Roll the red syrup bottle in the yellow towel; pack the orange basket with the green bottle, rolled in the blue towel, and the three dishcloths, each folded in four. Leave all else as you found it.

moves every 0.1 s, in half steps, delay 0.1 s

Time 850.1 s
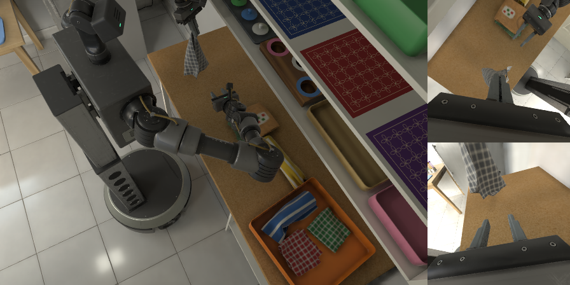C564 R507796459468550580592497539040e543734347 L484747497531593480439503421002e420684554

hold
hold
hold
hold
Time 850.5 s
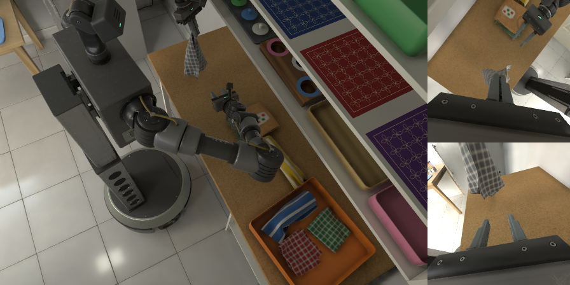C564 R507796459468550580592497539040e543734347 L484747497531593480439503421002e420684554

hold
hold
hold
hold
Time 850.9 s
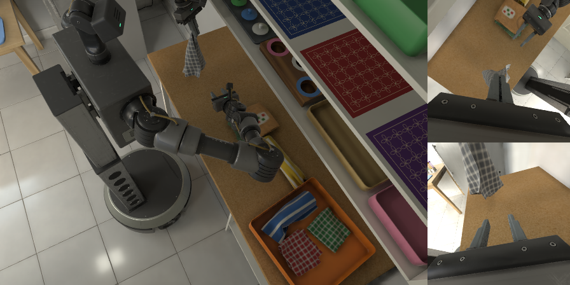C564 R507796459468550580592497539040e543734347 L484747497531593480439503421002e420684554

hold
hold
hold
hold
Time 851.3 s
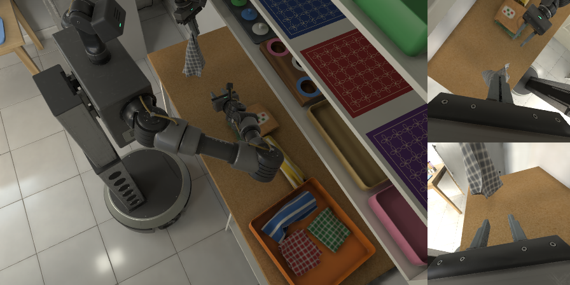C564 R507796459468550580592497539040e543734347 L484747497531593480439503421002e420684554

hold
hold
hold
hold
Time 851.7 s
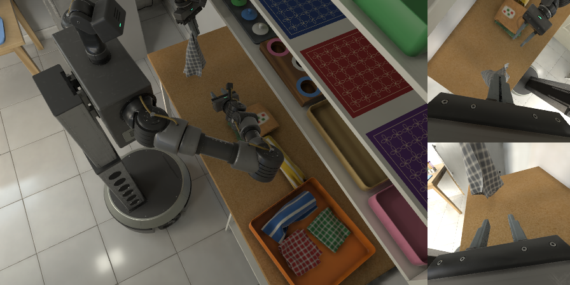C564 R507796459468550580592497539040e543734347 L484747497531593480439503421002e420684554

hold
hold
hold
hold
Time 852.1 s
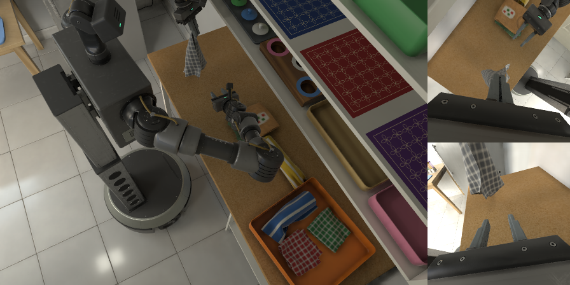C564 R507796459468550580592497539040e543734347 L484747497531593480439503421002e420684554

hold
hold
hold
hold
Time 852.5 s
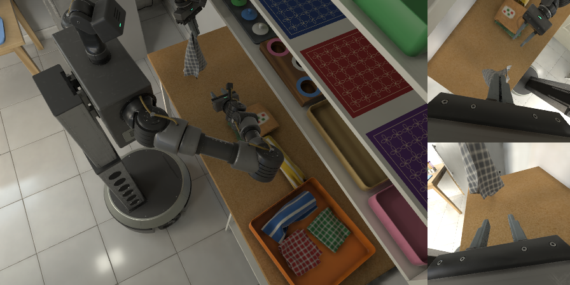C564 R507796459468550580592497539040e543734347 L484747497531593480439503421002e420684554

hold
hold
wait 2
R495500504502496504500
R487498508505492506500
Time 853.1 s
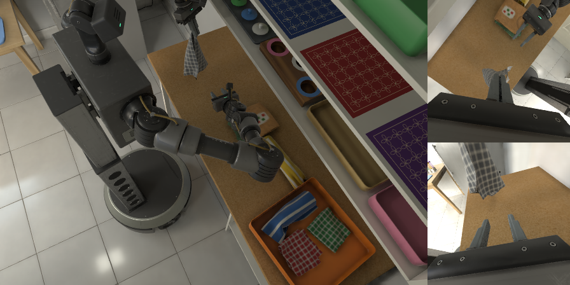C564 R507796459468550580592497539040e543734347 L484747497531593480439503421002e420684554

R478498513510486507500
R472498517513482510503
R467498520516478512500
R464498521516476515500
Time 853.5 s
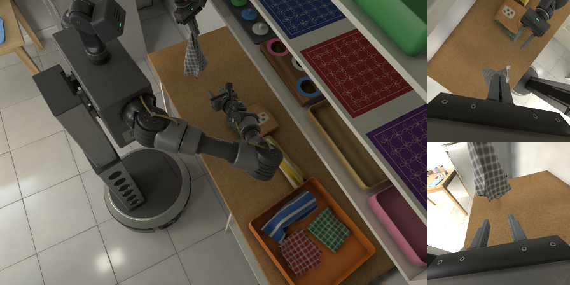C564 R502795462456542579587499549043e543738351 L484747497531593480439503421002e420684554

R463498522519476514500
R463496522519476514500e499526542
R464496521518478513500
R470498517515480514500
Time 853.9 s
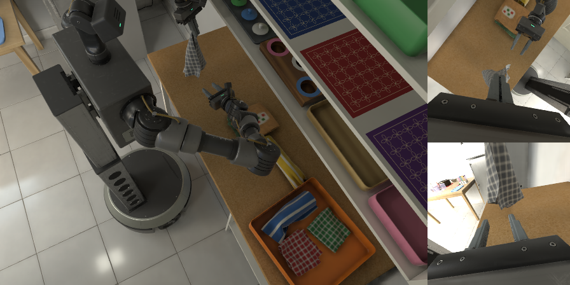C564 R496795466441529576579501561043e543743357 L484747497531593480439503421002e420684554

R475500514512484511500
R483498510508488506500
R489498504505494504500
hold
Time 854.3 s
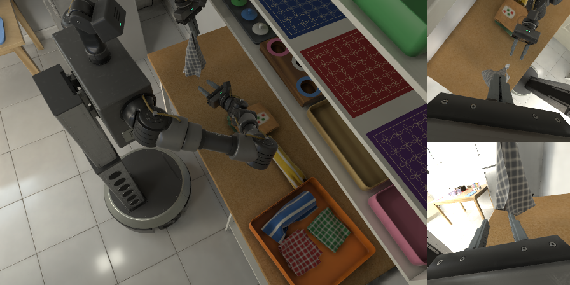C564 R491795468431518570571501570043e542747363 L484747497531593480439503421002e420684554

hold
hold
hold
hold
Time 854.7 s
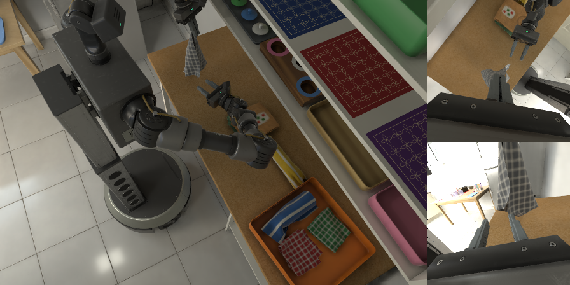C564 R490795469430517570571501571043e542748364 L484747497531593480439503421002e420684554

hold
hold
hold
hold
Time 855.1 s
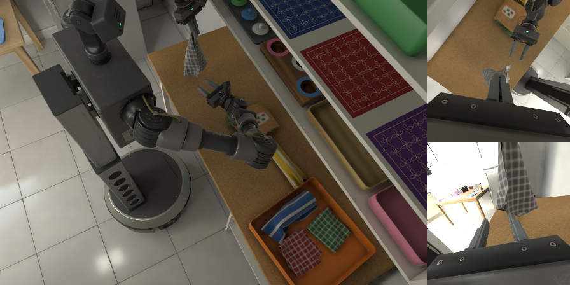C564 R490795469430517570571501571043e542747364 L484747497531593480439503421002e420684554

hold
hold
hold
hold
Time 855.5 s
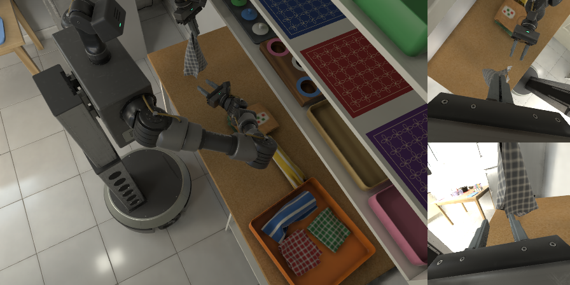C564 R490795469430517570571501571043e542747364 L484747497531593480439503421002e420684554

hold
R497498500502502501500
R496496502503506502500
R492496504503508502500
R491496506505510504500
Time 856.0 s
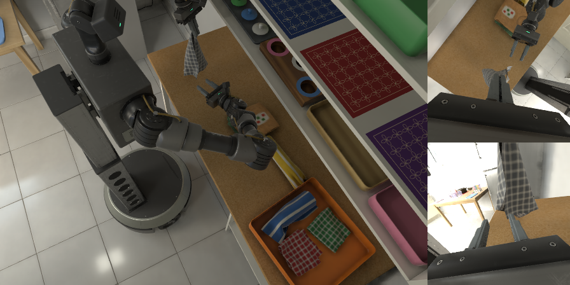C564 R490794469432515572573500569043e541748363 L484747497531593480439503421002e420684554

R488496509506510505500
R488496513506510505500
R485496516505510504500
R487498518505512504500
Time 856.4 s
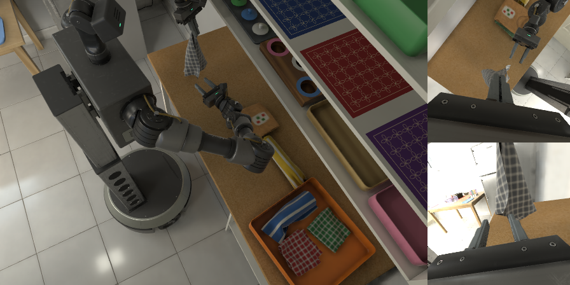C564 R487793472437510577578500563043e539753362 L484747497531593480439503421002e420684554

R485498516506512505497
R484498521505510504500
R482498524505508504494
R482500527503506502500
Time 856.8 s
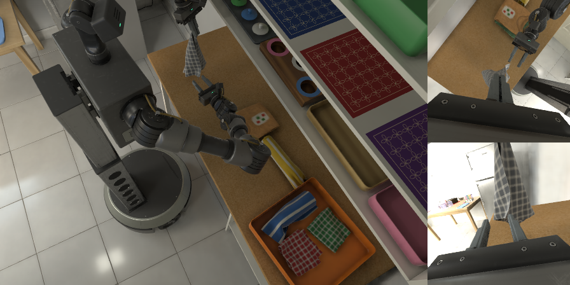C564 R484793475442507581581500558037e538757362 L484747497531593480439503421002e420684554

R484502525503506502500
R486500522
R488500516502504501500
hold
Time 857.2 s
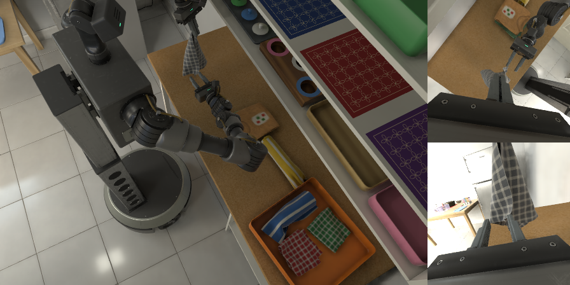C564 R481793480445504583583500555037e536762367 L484747497531593480439503421002e420684554

hold
R500500500
hold
hold
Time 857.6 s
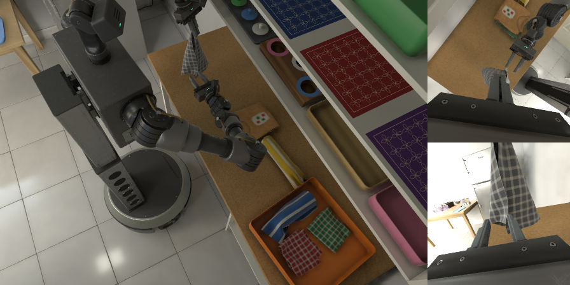C564 R481793480445504584584500555037e535762367 L484747497531593480439503421002e420684554

hold
hold
hold
hold
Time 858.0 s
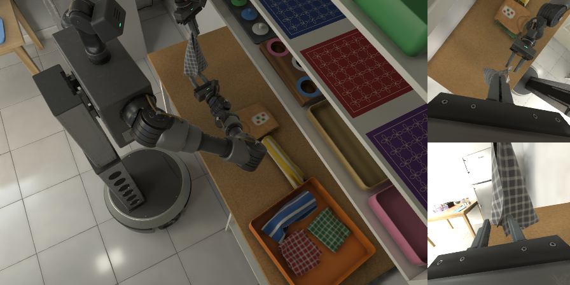C564 R481793480445504584584500555037e535762367 L484747497531593480439503421002e420684554

hold
hold
hold
hold
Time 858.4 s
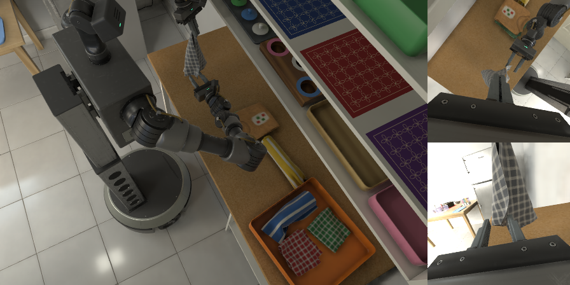C564 R481793480445504584584500555037e535762367 L484747497531593480439503421002e420684554

hold
hold
hold
hold
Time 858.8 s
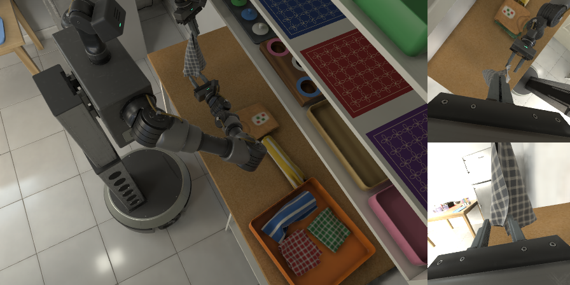C564 R481793480445504584584500555037e535762367 L484747497531593480439503421002e420684554

hold
hold
hold
hold
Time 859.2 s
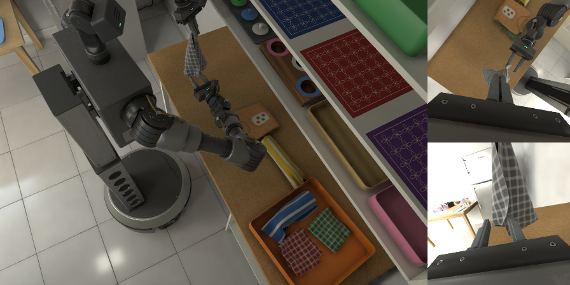C564 R481793480445504584584500555037e535762367 L484747497531593480439503421002e420684554

hold
hold
hold
hold
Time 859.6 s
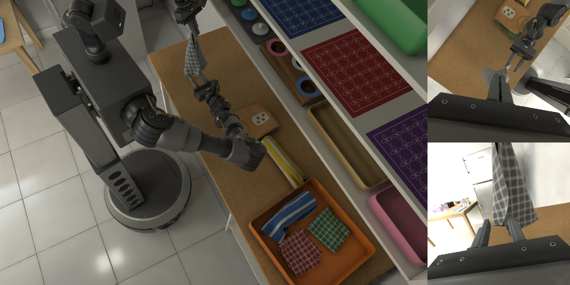C564 R481793480445504584584500555037e535762367 L484747497531593480439503421002e420684554

hold
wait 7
R500500500500500500477
hold
R499500502e504494505
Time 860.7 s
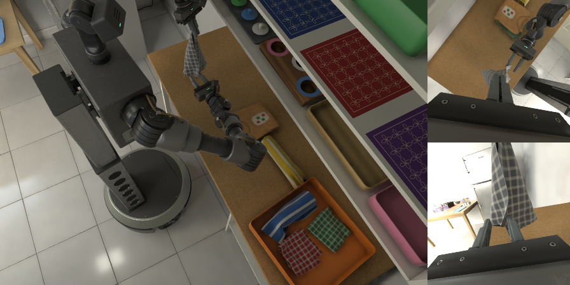C564 R481793480445504584584500555019e535762367 L484747497531593480439503421002e420684554

hold
R499498502500500500493
R500500500500500500493
R498500499500500500495
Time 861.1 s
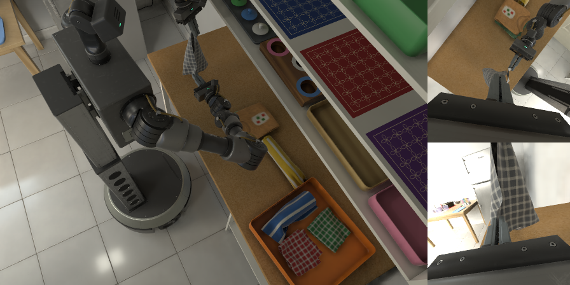C564 R481793481445504584584500555004e536761368 L484747497531593480439503421002e420684554

hold
hold
R500500500
hold
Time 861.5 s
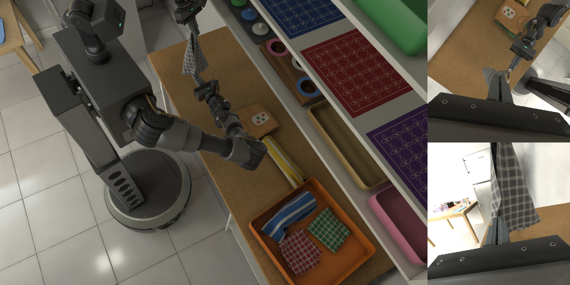C564 R481793481445504584584500555002e536761368 L484747497531593480439503421002e420684554

hold
hold
hold
hold
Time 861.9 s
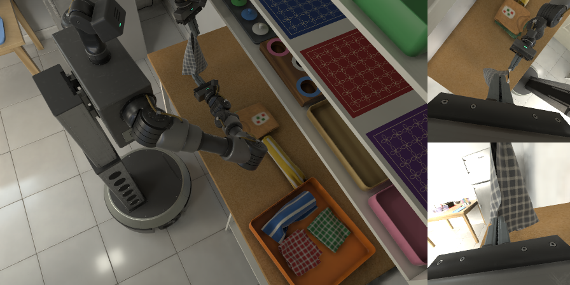C564 R481793481445504584584500555002e536761368 L484747497531593480439503421002e420684554

hold
hold
hold
hold
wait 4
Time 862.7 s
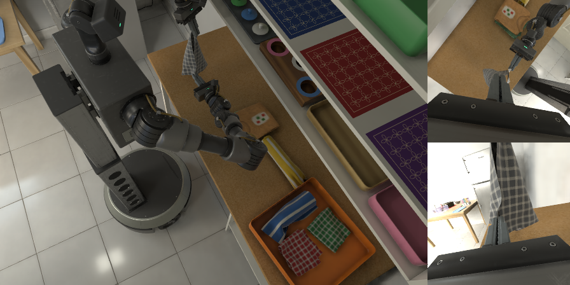C564 R481793481445504584584500555002e536761368 L484747497531593480439503421002e420684554

hold
hold
hold
hold
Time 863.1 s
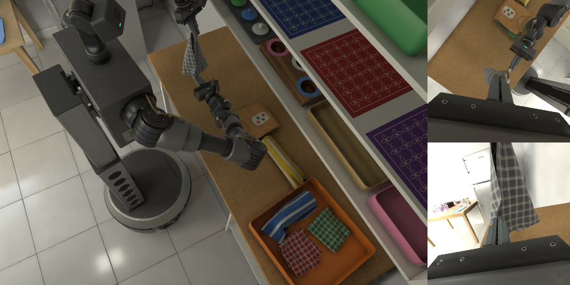C564 R481793481445504584584500555002e536761368 L484747497531593480439503421002e420684554

hold
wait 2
R505496496498502496500 L499502504498496499500
R513494492496506492500 L500502510497492498500
R521490488494508485500 L501504516492486497500
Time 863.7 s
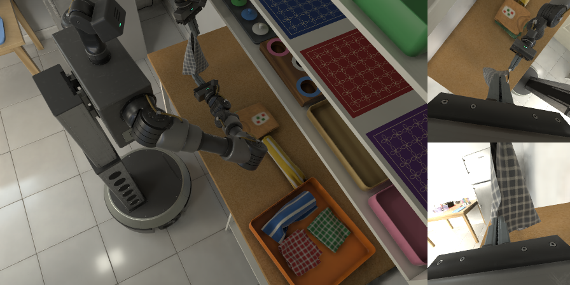C564 R481793480446505584584500554002e536761367 L484747497531593480440503420002e420684555

R525486486492512481500 L502506521489480494500
R532480484488514479500 L501510526486474495500
R536478482485516476500 L501510528486472495500
R538476483486516475500 L504510528486472492500
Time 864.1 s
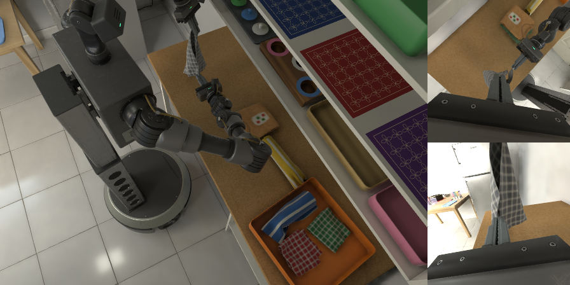C564 R487790477455518588588491547002e540752361 L485749502538590478453498412002e414690560

R538476486488518473500 L505512526486472492500e464522521
R538476489488518473500 L507512528485472494500
R536472492485516474500 L507512528485472494500
R535472496484516475500 L508512526486470492500
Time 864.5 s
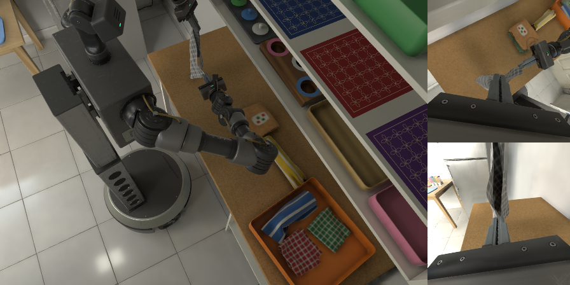C564 R494786475469531590590480538002e542745358 L486751507545586477469492405002e409693563

R534472501484516475500e518438519 L508512526488470493500
R533472502482516477500 L509514524486470495500
R533472502480514477500 L509514524485472494500
R535468504477514478500 L510516523485470494500
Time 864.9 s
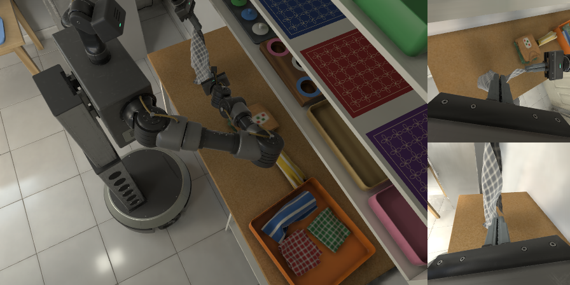C564 R501780474485545588590469531002e545734361 L488753512554582479488483402002e404699565

R535468504477514478500 L510516523486470495500
R536468505477514478500 L512518524486470495500
R536466505477514478500 L512518524488470493500
R536464505477516478500 L513518522486470492500
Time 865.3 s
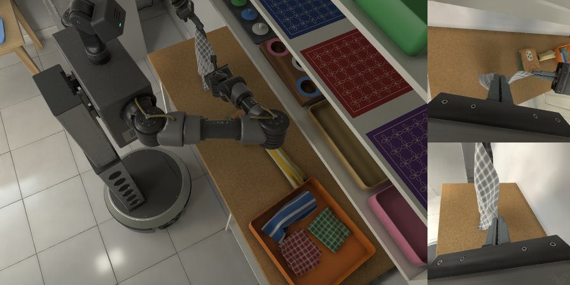C564 R508774475501559581587460528002e547715371 L490757517561578483507474404002e401704567

R536464505477516478500 L513518522488470493500
R534464505478514479500 L512518521486472495500
R529468504482512481500e463406565 L512516517488476496500
R525476504485510486500e468426549 L510514513491480496500
